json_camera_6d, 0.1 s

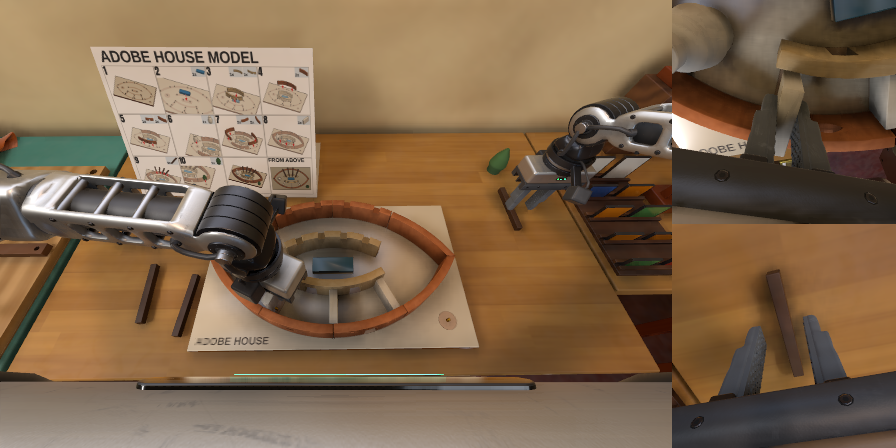R 405 -45 582, 0 53 85, -100 1 0, 34. L -100 110 447, 0 53 85, 90 36 -23, 13. Base. Head 0 58. Camera 514, 0 -53 -85
{"right": {"position": [0.405, -0.045, 0.582], "rotation": [0.010, 0.850, -0.527, -1.000, 0.010, -0.003], "gripper": 0.034}, "left": {"position": [-0.100, 0.110, 0.447], "rotation": [0.427, -0.765, 0.482, 0.904, 0.361, -0.228], "gripper": 0.013}, "base": [0.000, 0.000, 0.000], "head": [0.001, 1.012]}

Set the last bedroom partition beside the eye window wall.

{"right": {"position": [0.405, -0.045, 0.582], "rotation": [0.010, 0.850, -0.527, -1.000, 0.010, -0.003], "gripper": 0.034}, "left": {"position": [-0.100, 0.113, 0.452], "rotation": [0.427, -0.766, 0.481, 0.904, 0.361, -0.228], "gripper": 0.000}, "base": [0.000, 0.000, 0.000], "head": [0.000, 1.011]}
